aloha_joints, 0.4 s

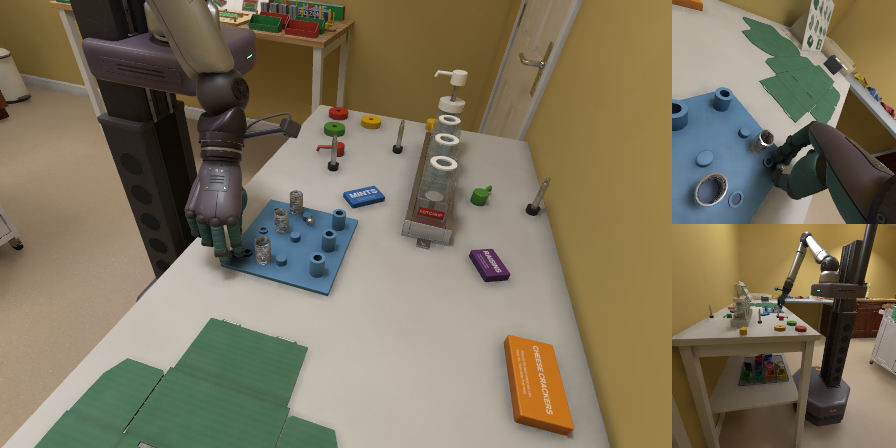R joints 71 52 27 123 -136 41 145, 330 -337 883, 1 0 -100, 31 -95 0, 11, tips 15 31 124, 24 55 126, 7 60 125, -10 40 66, -21 39 59. Torso joints 782. Base. Camera 582 -708 1289, -18 76 -63, 96 28 7
[1.243, 0.902, 0.465, 2.140, -2.368, 0.707, 2.528, 0.12, 0.015, 0.031, 0.124, 0.024, 0.055, 0.126, 0.007, 0.060, 0.125, -0.010, 0.040, 0.066, -0.021, 0.039, 0.059, 0.782, 0.000, 0.000, 0.000]

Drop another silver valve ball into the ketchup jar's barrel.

[1.242, 0.895, 0.466, 2.142, -2.361, 0.704, 2.525, 0.00, 0.015, 0.037, 0.123, 0.023, 0.053, 0.125, 0.007, 0.058, 0.124, -0.010, 0.040, 0.063, -0.021, 0.039, 0.057, 0.782, 0.000, 0.000, 0.000]
